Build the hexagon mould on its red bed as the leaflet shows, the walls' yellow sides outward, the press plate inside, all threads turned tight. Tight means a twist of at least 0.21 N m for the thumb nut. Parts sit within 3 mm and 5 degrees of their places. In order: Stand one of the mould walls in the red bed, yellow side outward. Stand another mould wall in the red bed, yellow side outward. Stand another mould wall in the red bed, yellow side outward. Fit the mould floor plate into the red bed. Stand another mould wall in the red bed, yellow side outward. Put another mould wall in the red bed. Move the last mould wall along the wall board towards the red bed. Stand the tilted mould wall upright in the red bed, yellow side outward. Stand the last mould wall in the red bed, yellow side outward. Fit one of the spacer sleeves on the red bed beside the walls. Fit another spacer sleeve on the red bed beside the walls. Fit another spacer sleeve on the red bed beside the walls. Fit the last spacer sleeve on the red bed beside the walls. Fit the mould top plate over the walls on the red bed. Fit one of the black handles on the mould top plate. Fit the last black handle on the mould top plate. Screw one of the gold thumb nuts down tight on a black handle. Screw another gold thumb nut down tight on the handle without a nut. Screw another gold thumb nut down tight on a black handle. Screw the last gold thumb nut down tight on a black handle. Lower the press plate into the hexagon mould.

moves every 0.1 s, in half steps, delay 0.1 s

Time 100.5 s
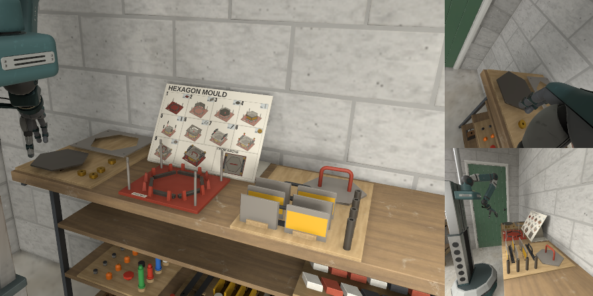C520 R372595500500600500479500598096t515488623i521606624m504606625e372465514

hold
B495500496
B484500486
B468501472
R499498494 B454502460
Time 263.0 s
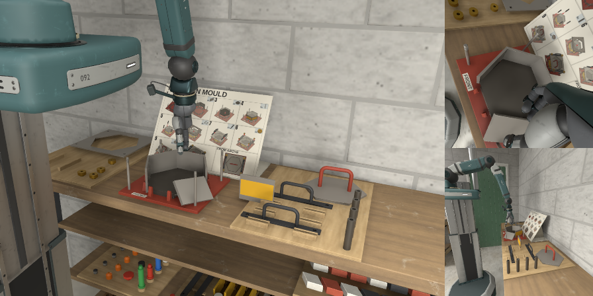C520 R475598503504584447499553585027t515534624i523576597m505576603e462458472

hold
hold
R500500500500500500500
hold
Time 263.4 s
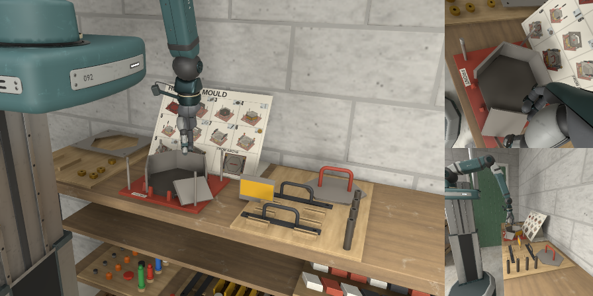C520 R475598503505584446500554584027t515534624i523576597m505576603e463458472

hold
hold
hold
hold
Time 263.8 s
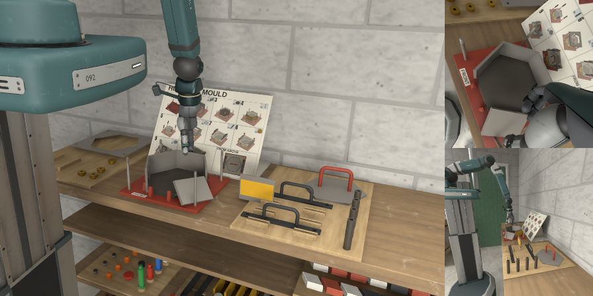C520 R475598503505584446499554584027t515534624i523576597m505576603e462458472

hold
B500500500
Rt500498501i500500504
Rt499488502i499506517m500503505
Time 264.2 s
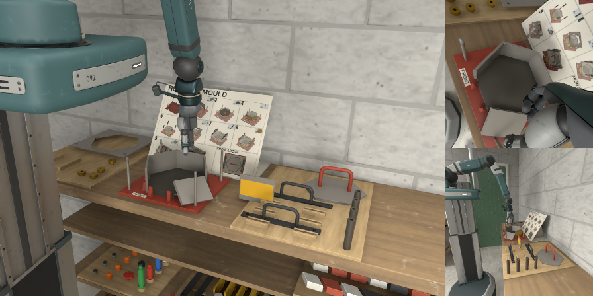C520 R475598503505584446499554584028t515534625i523576598m505576603e462458472

Rt499472502i498518526m500513515
Rt500461499i498530520m499524519
Rt501466496i499521509m499524514
Rm499514506
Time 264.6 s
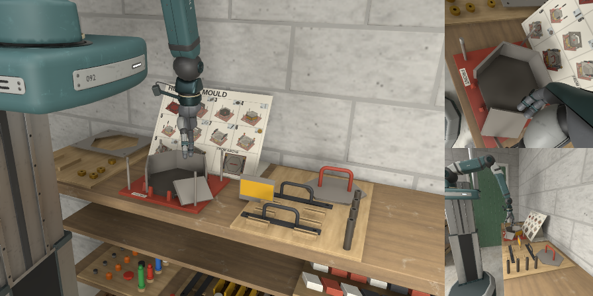C520 R475598503505584446499554584091t515497625i521605624m504599623e462458472

Rm500507502
hold
hold
R498502506496494502500t500512501i500490501m500491500
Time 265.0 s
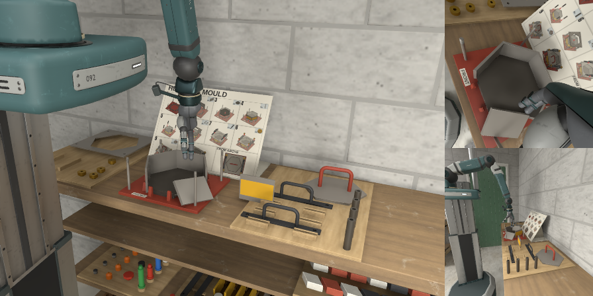C520 R475598503505584446499554584096t516488623i521605624m504606625e462458472

R498504513490486503500t500518502i500485501m500488500
R498504519486480505500t500516501i500486500m500488500
R499504522484478505500t499514500i500489500m500488500
R497506523484478505500t499512500i500488500m500488500
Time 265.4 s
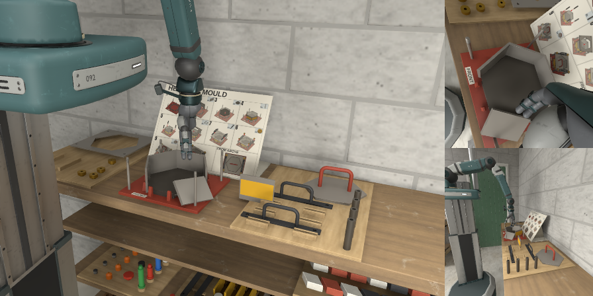C520 R475598506509580440488561579068t515507624i521588625m504592625e462463474

R497506523485478506500t500513500i500487500m500488500
R499506522485478506500t500512500i500488500m500488500
R499506522484478508500t500510500i500488500m500488500
R497506520484478508500t500509500i500488500m500488500
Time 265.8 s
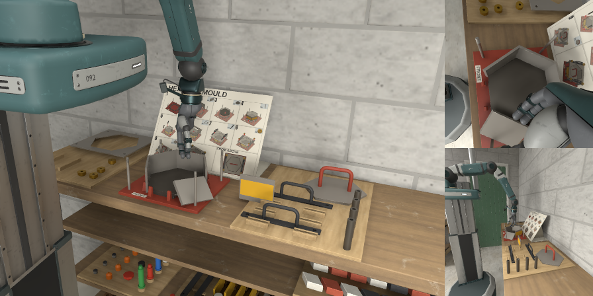C520 R475599511515573433473568568038t515522624i521573625m504576625e461471477

R497506520486480509500t500508500i500495500m500488500
R498506519487482508500t500503500i500496500m500495500
R499504514491484506500t500499500m500500499
R498502509495490504500t501508498i500492498m500498499
